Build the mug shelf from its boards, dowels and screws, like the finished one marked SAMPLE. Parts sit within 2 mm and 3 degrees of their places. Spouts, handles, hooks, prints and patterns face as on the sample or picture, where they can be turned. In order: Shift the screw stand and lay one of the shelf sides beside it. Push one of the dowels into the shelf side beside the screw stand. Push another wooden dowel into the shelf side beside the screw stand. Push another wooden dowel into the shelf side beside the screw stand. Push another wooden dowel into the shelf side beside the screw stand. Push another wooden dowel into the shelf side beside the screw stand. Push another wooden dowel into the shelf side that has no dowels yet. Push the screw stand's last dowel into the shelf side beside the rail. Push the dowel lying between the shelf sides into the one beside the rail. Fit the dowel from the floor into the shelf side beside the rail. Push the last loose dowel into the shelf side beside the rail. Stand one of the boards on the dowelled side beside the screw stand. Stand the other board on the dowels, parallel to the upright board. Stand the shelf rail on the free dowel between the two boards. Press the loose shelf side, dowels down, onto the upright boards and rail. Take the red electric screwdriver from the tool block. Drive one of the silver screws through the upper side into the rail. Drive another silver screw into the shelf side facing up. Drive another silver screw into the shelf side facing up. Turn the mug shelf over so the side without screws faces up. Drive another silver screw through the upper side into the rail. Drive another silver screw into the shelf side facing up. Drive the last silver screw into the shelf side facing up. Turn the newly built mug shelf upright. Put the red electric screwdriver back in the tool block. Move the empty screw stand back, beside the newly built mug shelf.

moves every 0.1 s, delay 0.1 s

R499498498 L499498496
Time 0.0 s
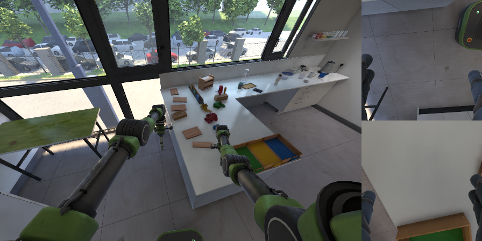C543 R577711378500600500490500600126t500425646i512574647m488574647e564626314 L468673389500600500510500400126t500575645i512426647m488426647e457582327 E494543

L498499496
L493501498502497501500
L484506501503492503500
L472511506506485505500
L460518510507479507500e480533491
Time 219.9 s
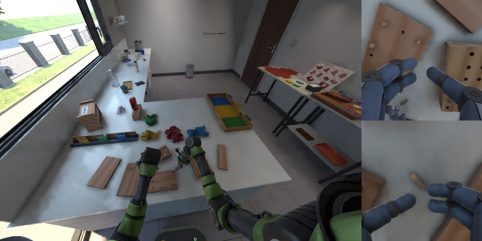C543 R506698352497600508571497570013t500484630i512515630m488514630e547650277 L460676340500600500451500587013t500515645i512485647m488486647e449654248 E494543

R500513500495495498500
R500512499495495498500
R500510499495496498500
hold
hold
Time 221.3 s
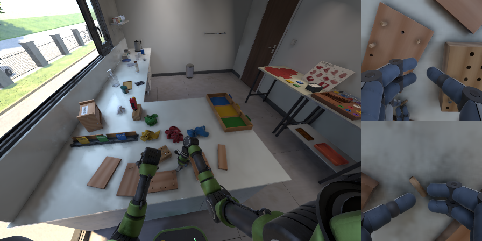C543 R506704352499600500566500575013t500484630i512515630m488514630e545648282 L460676340500600500451500587013t500515645i512485647m488486647e449654248 E494543

hold
hold
hold
hold
hold
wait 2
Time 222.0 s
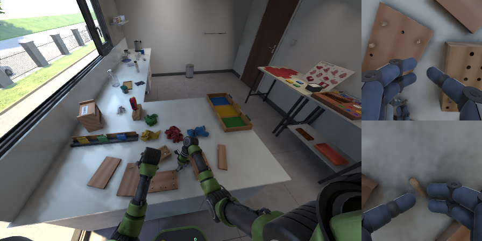C543 R506704352499600500566500575013t500484630i512515630m488514630e545648282 L460676340500600500451500587013t500515645i512485647m488486647e449654248 E494543

hold
hold
Rt500505500i500495500m500495500
hold
Rt500505500m500495500
Rt500505500i500495500m500495500
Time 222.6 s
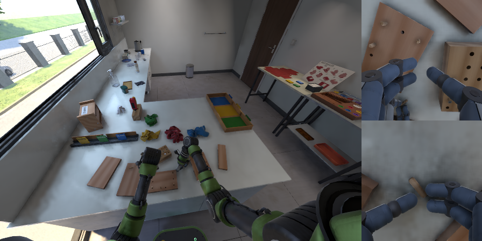C543 R506704352499600500566500575007t500487630i512512630m488512631e545648282 L460676340500600500451500587013t500515645i512485647m488486647e449654248 E494543

Rt500505500i500495500m500495500
R500500499t500505500i500495500m500495500
Rt500501500i500499500m500499500
Rt500502498i500498498m500499499
Rt500502497i500497497
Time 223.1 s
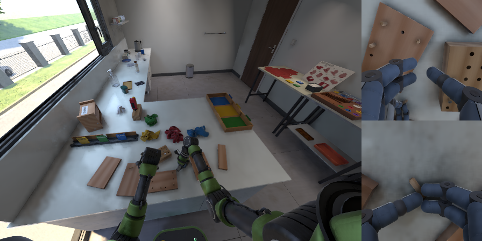C543 R506704352499600500566500575000t500492630i512508632m488505631e545648282 L460676340500600500451500587013t500515645i512485647m488486647e449654248 E494543

Rt500504498i500496498m500498499
R501500499
Rt500503499
Ri500495497
R500500499
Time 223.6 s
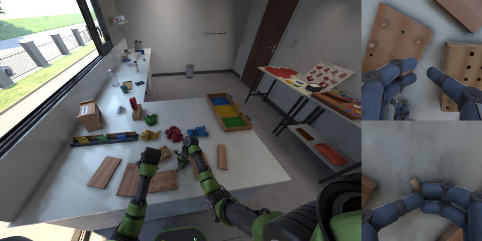C543 R506705352499600500566500575000t500493629i512509631m488504630e545648282 L460676340500600500451500587013t500515645i512485647m488486647e449654248 E494543

hold
hold
R500500499
hold
R500500499
